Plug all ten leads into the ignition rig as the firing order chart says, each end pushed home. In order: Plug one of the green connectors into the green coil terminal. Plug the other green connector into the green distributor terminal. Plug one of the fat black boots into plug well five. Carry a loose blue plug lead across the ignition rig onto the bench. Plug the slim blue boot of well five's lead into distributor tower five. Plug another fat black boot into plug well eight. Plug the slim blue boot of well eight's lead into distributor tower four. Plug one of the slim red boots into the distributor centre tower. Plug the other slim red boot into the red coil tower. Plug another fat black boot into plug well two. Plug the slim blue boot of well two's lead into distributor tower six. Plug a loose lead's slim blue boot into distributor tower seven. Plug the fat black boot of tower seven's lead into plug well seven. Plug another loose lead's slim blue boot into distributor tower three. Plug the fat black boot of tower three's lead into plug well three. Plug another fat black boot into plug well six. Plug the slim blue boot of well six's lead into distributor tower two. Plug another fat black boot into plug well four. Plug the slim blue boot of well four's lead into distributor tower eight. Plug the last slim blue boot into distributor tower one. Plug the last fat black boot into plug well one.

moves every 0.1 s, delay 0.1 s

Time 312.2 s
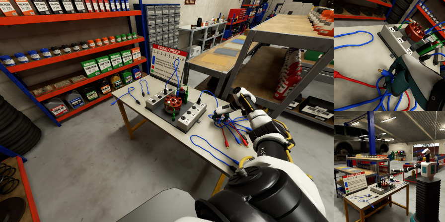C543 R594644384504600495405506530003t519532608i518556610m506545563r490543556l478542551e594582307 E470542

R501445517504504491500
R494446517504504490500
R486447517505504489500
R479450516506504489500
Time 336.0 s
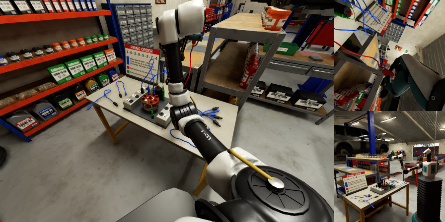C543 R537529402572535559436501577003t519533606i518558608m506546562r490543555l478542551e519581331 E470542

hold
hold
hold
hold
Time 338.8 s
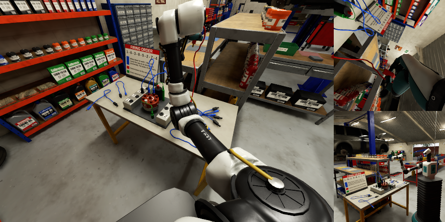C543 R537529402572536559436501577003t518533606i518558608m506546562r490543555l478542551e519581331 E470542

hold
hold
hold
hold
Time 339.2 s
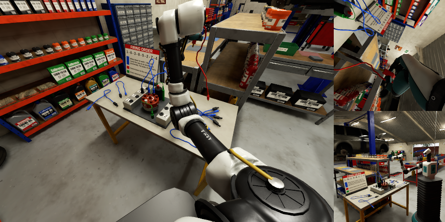C543 R537529402572535559436501577003t518533606i518558608m506546562r490543555l478542551e519581331 E470542

Ri506476480
hold
hold
hold
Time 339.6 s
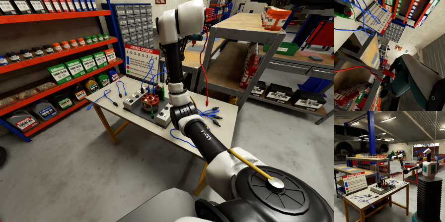C543 R537529402572535559436501577003t518533606i518558608m506546562r490543555l478542551e519581331 E470542

hold
hold
hold
hold
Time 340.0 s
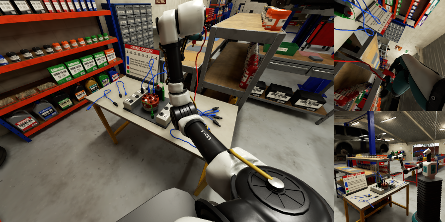C543 R537529402572535559436501577003t518533606i518558608m506546562r490543555l478542551e519581331 E470542

hold
hold
hold
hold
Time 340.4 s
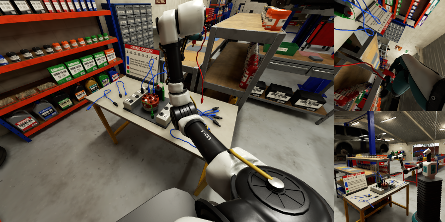C543 R537529402572535559436501577003t518533606i518558608m506546562r490543555l478542551e519581331 E470542

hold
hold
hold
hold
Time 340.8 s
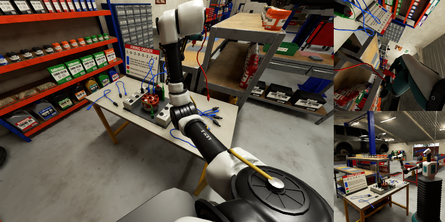C543 R537529402572535559436501577003t518533606i518558608m506546562r490543555l478542551e519581331 E470542

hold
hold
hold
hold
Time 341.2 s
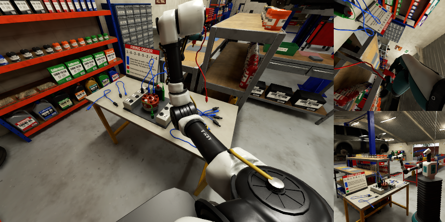C543 R537529402572535559436501577003t518533606i518558608m506546562r490543555l478542551e519581331 E470542

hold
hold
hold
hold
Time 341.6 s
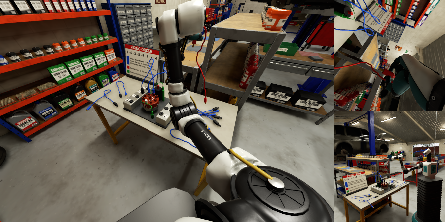C543 R537529402572535559436501577003t518533606i518558608m506546562r490543555l478542551e519581331 E470542

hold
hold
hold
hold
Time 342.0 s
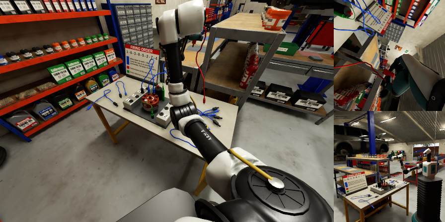C543 R537529402572535559436501577003t518533606i518558608m506546562r490543555l478542551e519581331 E470542

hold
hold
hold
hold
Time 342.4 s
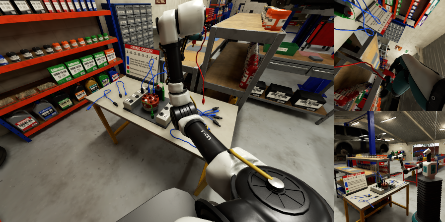C543 R537529402572535559436501577003t518533606i518558608m506546562r490543555l478542551e519581331 E470542

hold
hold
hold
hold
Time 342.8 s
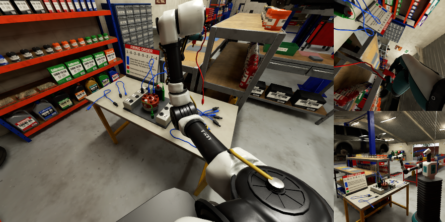C543 R537529402572535559436501577003t518533606i518558608m506546562r490543555l478542551e519581331 E470542

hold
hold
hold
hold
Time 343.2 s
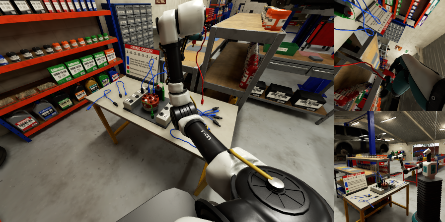C543 R537529402572535559436501577003t518533606i518558608m506546562r490543555l478542551e519581331 E470542

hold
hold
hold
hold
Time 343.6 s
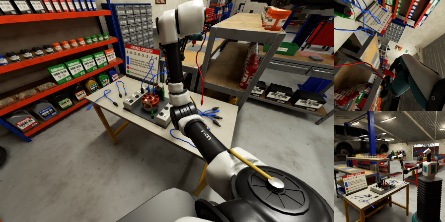C543 R537529402572535559436501577003t518533606i518558608m506546562r490543555l478542551e519581331 E470542

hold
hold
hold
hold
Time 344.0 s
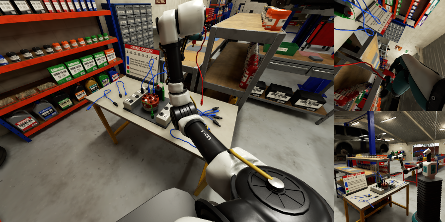C543 R537529402572535559436501577003t518533606i518558608m506546562r490543555l478542551e519581331 E470542

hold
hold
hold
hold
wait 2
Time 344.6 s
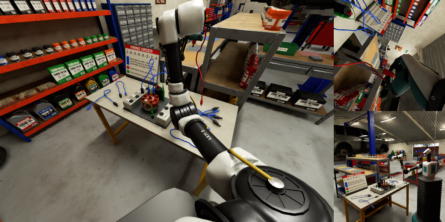C543 R537529402572535559436501577003t518533606i518558608m506546562r490543555l478542551e519581331 E470542

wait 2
R499499497
R494507492500501500500
R489517485500503500500
R485524481500509501500
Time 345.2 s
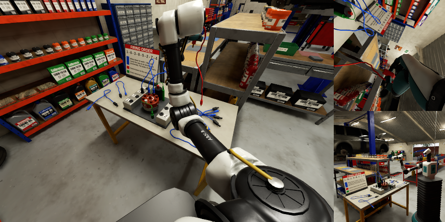C543 R535531401573536559437501578003t518533606i518558608m506546562r490543555l478542551e516585329 E470542

R484526479499515502500
R482529478499519503500
R482531477498521503500
R483530477498520503500
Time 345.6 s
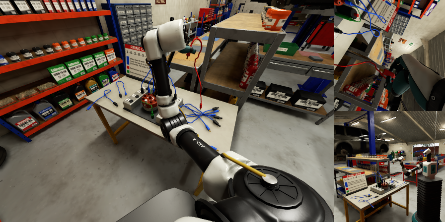C543 R529543392582539542454500589003t517533606i518557608m506546562r490543555l478542551e504593320 E470542

R484530478499518503500
R482533477500512502500
R477539479
R472538496500497499500
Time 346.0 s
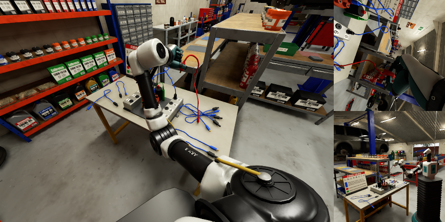C543 R522557383587542524474499597003t517533606i518557608m506546562r490543555l478542551e496601309 E470542

R468535515501491497500
R467532528502488497500t502519490i505477482
R467531532503487497500t502515493i505480485
R467530532503486497500t502517491i505478483
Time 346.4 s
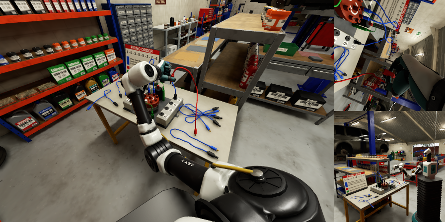C543 R509572390585539535463499593003t517533606i519557608m506546562r490543555l478542551e495608302 E470542

R467531531503486497500t502520489i505477481
R467532530503486497500t502522487i506476480
R468532530503485497500
R469532531503485497500
